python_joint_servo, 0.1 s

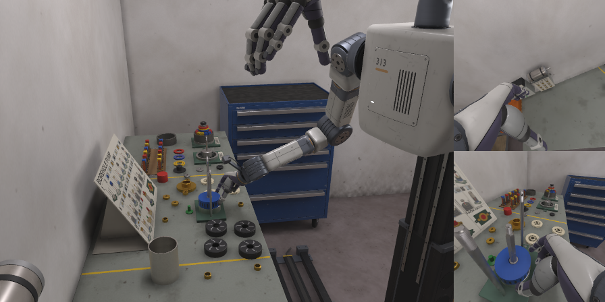R joints -21 28 3 94 -22 -64 135, 368 -534 867, 52 -15 -84, -26 -96 1, 48, tips 15 3 125, 15 90 126, 6 43 72, -10 40 63, -21 39 58. L joints 117 45 -76 101 85 -98 55, 532 191 1496, 0 0 -100, -100 0 0, 96, tips 15 12 123, 21 -106 124, 4 -106 125, -13 -107 122, -28 -104 102. Torso joints 915. Base. Camera 823 665 1589, -35 -85 -39, -92 38 -1
right.servo_j([-0.373, 0.488, 0.058, 1.642, -0.392, -1.111, 2.354])
right.gripper.move(0.048)
right.move_thumb(0.015, 0.003, 0.125)
right.move_index(0.015, 0.090, 0.126)
right.move_middle(0.006, 0.043, 0.072)
right.move_ring(-0.010, 0.040, 0.063)
right.move_little(-0.021, 0.039, 0.058)
left.servo_j([2.046, 0.789, -1.323, 1.762, 1.476, -1.716, 0.954])
left.gripper.move(0.096)
left.move_thumb(0.015, 0.012, 0.123)
left.move_index(0.021, -0.106, 0.124)
left.move_middle(0.004, -0.106, 0.125)
left.move_ring(-0.013, -0.107, 0.122)
left.move_little(-0.028, -0.104, 0.102)
torso.move(0.915)
base.move(0.000, 0.000, 0.000)

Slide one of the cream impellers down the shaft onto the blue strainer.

right.servo_j([-0.503, 0.498, 0.104, 1.763, -0.383, -1.123, 2.370])
right.gripper.move(0.045)
right.move_thumb(0.015, 0.006, 0.125)
right.move_index(0.015, 0.088, 0.126)
right.move_middle(0.006, 0.043, 0.075)
right.move_ring(-0.010, 0.041, 0.066)
right.move_little(-0.021, 0.039, 0.060)
